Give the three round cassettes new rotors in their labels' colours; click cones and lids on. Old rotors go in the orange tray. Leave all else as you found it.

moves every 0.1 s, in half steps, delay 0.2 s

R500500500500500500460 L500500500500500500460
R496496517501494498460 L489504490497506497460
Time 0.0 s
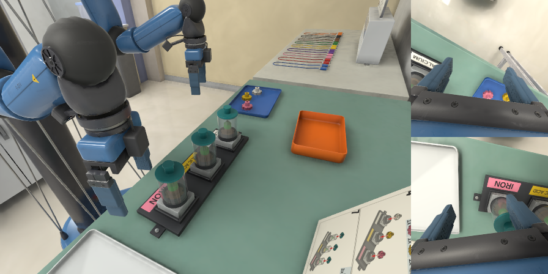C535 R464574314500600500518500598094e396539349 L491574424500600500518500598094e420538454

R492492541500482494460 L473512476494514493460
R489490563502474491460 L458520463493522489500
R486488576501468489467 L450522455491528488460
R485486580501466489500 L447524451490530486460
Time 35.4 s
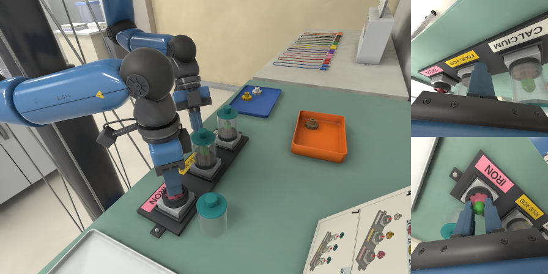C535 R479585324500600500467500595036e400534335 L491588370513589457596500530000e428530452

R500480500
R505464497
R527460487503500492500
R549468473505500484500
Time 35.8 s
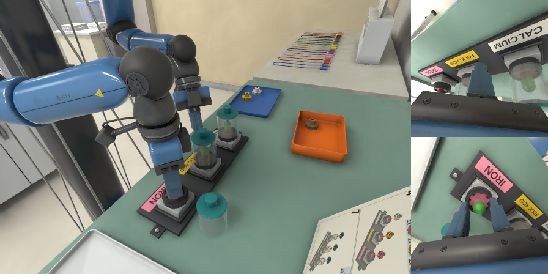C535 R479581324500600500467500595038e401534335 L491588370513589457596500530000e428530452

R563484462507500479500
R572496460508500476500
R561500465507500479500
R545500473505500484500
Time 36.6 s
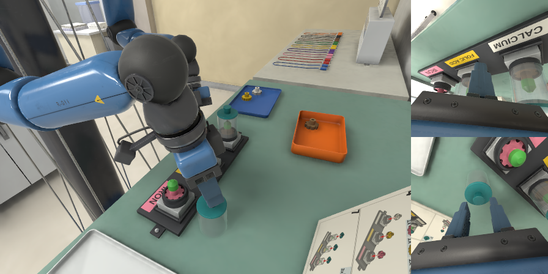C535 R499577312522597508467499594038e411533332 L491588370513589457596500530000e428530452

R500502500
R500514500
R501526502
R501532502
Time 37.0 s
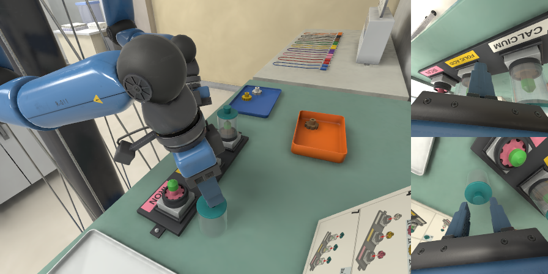C535 R499577313523597508467500594038e410533333 L491588370513589457596500530000e428530452

R500530500
R498518501
hold
hold
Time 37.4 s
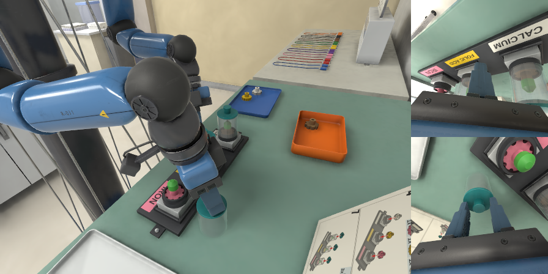C535 R499584313523597508467500594038e410533333 L491588370513589457596500530000e428530452

R500500500500500500462
hold
hold
hold
hold
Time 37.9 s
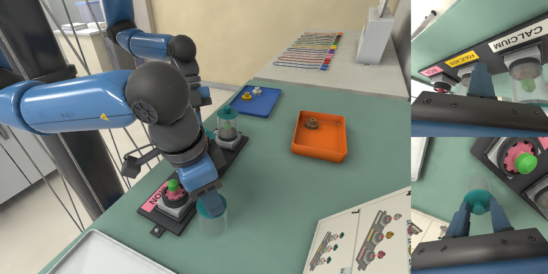C535 R499584313523597508467500594028e410533333 L491588370513589457596500530000e428530452

hold
hold
R500492500
R500480500
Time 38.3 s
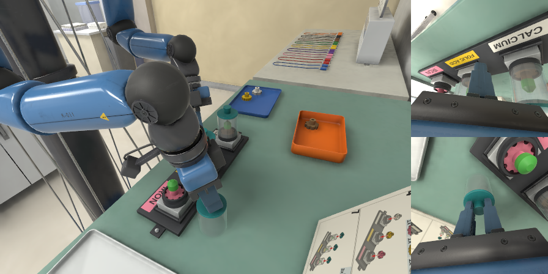C535 R499584313523597508467500594020e410533333 L491588370513589457596500530000e428530452

R498456501
R495432503
R483414511
R468406521
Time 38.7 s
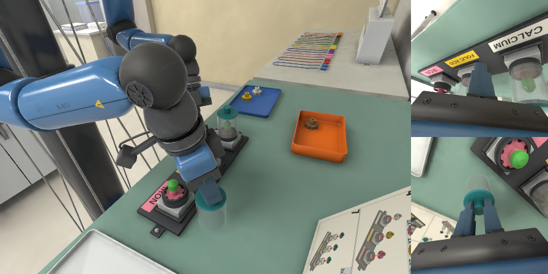C535 R498572313523597508467500594020e410533333 L491588370513589457596500530000e428530452

R448428530
R434456538
R432486538
R439508535
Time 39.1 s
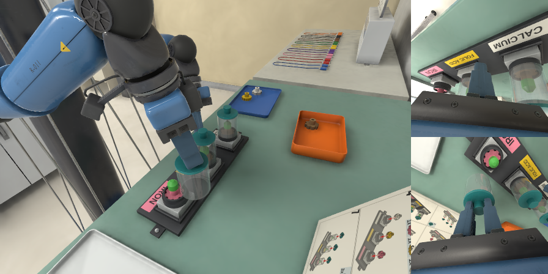C535 R488559319523597507467501595020e403534335 L491588370513589457596500530000e428530452

R466510521
R490504507
hold
hold
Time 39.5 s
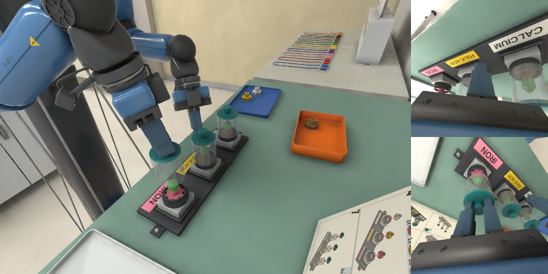C535 R479560324523597508467500594020e394533337 L491588370513589457596500530000e428530452

hold
hold
hold
R500518500
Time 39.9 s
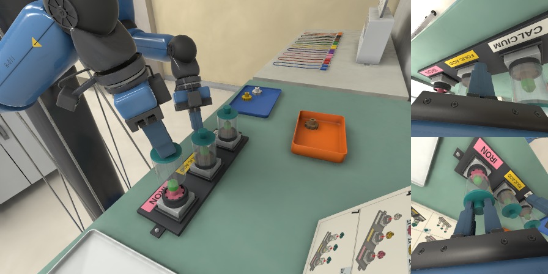C535 R480560324523597508467500594020e394533337 L491588370513589457596500530000e428530452

R500536500
R500542500
R500540500
R500528500
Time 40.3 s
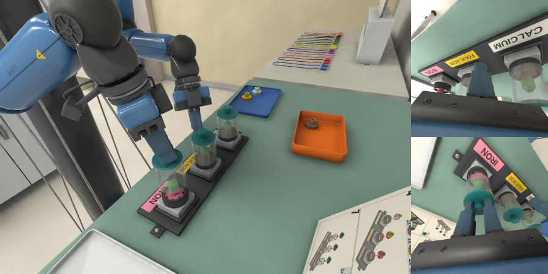C535 R480568324523597508467500594020e392533338 L491588370513589457596500530000e428530452

R498516501
R498512501
R500512500
hold
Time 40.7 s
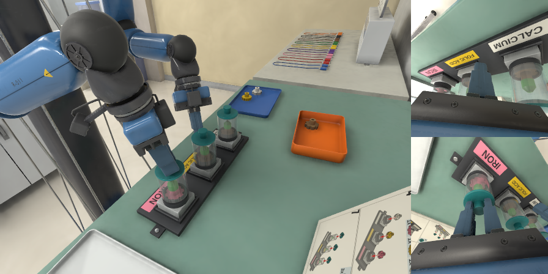C535 R480572324523597508467500594020e390533338 L491588370513589457596500530000e428530452

hold
R500502500500500500518
hold
hold
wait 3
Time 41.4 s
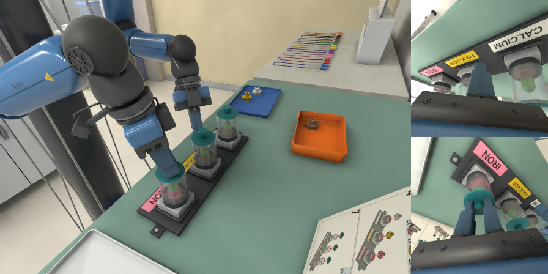C535 R480572324523597508467500594022e390533338 L491588370513589457596500530000e428530452

R498498501
R501474502
R507452510
R523460542
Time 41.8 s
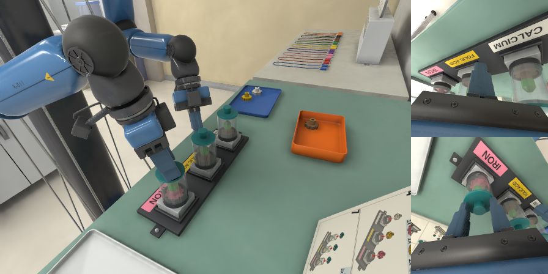C535 R479572324523597508467500594038e391533338 L491588370513589457596500530000e428530452

R543482572
R551496589
R551500589
R545502576
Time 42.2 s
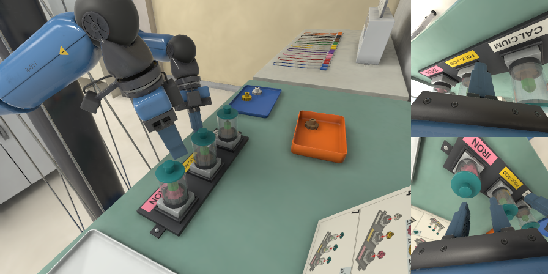C535 R488565338523597507467501594038e399533335 L491588370513589457596500530000e428530452

R534502559
R519500533
hold
hold
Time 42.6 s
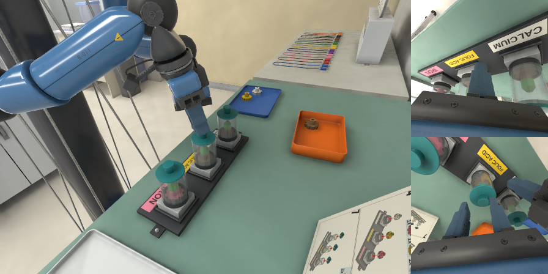C535 R495565351523597507467501594038e407534335 L491588370513589457596500530000e428530452

hold
hold
hold
R501514502
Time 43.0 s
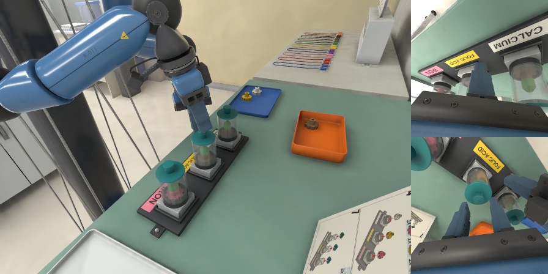C535 R495565351523597508467500594038e407534335 L491588370513589457596500530000e428530452

R502528499
R502532499
R502528499
R500518500
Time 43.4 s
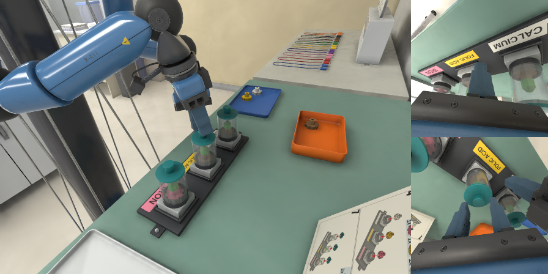C535 R496569351523597508467500594038e406534335 L491588370513589457596500530000e428530452

hold
hold
R500500500500500500462
hold
hold
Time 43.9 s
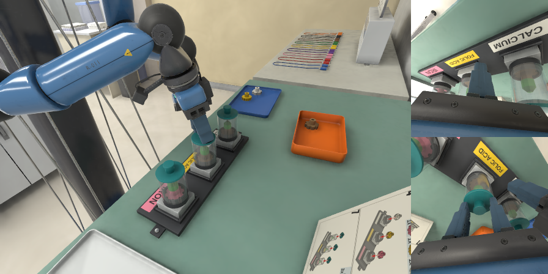C535 R496572351523597508467500594038e405534335 L491588370513589457596500530000e428530452

hold
hold
hold
hold
hold
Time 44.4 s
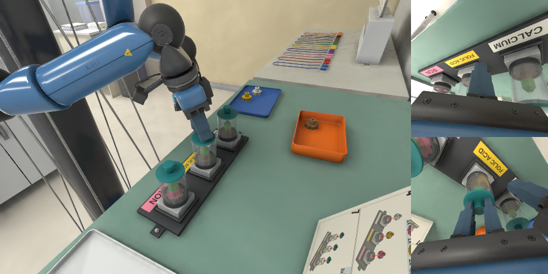C535 R496572351523597508467500594020e405534335 L491588370513589457596500530000e428530452

R500498500
R500492500
R500480500
R500466500
R500458500
R500456500
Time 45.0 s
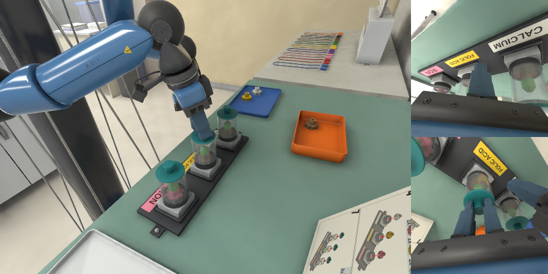C535 R496569351523597508467500594020e406534335 L491588370513589457596500530000e428530452

R500460500
R500476500
R500492500
R500498500
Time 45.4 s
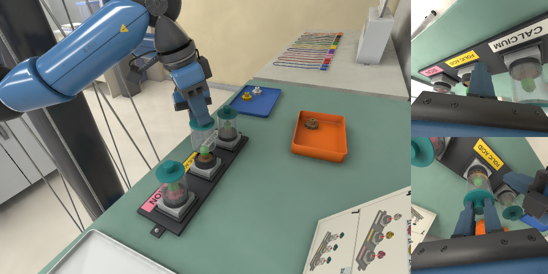C535 R496560351523597508467500594020e409533335 L491588370513589457596500530000e428530452

hold
R504498498
R524488486
R545484473
R559512466
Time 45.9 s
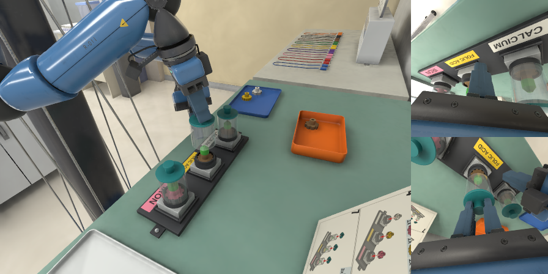C535 R497560350523597508467500594020e411533336 L491588370513589457596500530000e428530452

R563548464
R557574467
R545584473
R527580482
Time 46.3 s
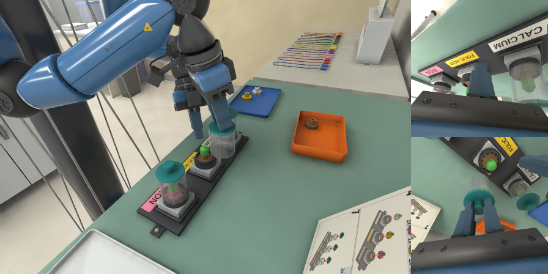C535 R510565343522597508467500594020e421532335 L491588370513589457596500530000e428530452

R510568493
R502544499
R498524501500500500516
R498510501
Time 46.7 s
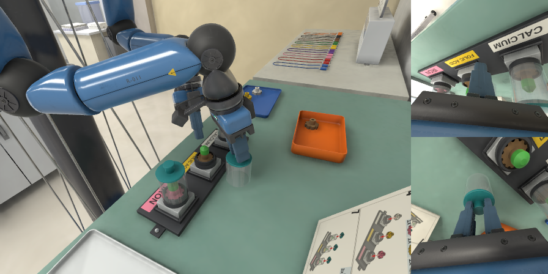C535 R515583339523597508467500594020e422532335 L491588370513589457596500530000e428530452

hold
hold
R500496500
R495472503
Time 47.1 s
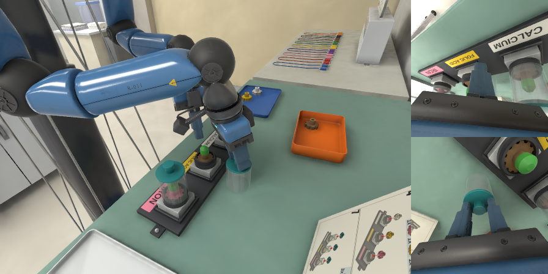C535 R515584340523597508467500594036e422532335 L491588370513589457596500530000e428530452

R482450509499500503500
R449464528495500516500
R419490547490500530500
R417502548490500530500
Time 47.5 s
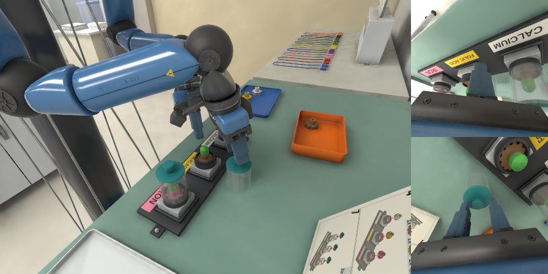C535 R512577341520598507467500594036e420532335 L491588370513589457596500530000e428530452

R430502539492500524500
R459502521495500516500
hold
hold
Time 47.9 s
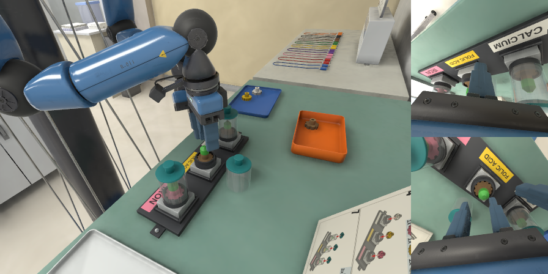C535 R495577350501600500467500595036e417533337 L491588370513589457596500530000e428530452

hold
L503506479487500496500
L504510460473500491500
L505516462476500492500
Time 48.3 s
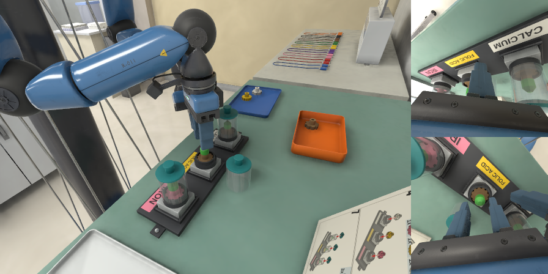C535 R495577350500600500467500595036e418532337 L491588369514589456596500530000e428530453

R501502502 L504520469481500494500
R500514500 L504518480
R500528500 L501514493
R500534500 L499512498
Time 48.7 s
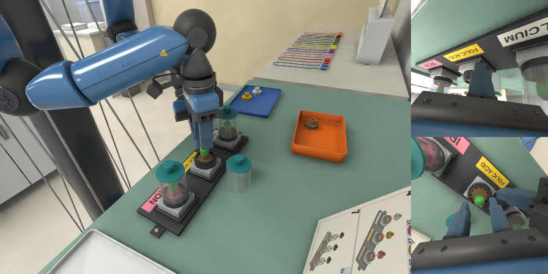C535 R495578351499600500467500595036e417532337 L492593361518579442596500529000e428530453

R500532500 L498514501500500500500
R501518497
L498514501
R502500499 L500514500
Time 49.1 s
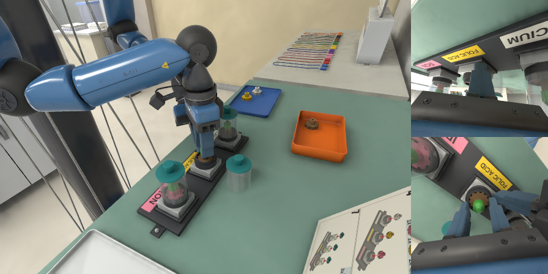C535 R495585351499600500467500594036e417533337 L492593361519578441595500530000e428530453

R502500499500500500464
hold
R502500499
hold
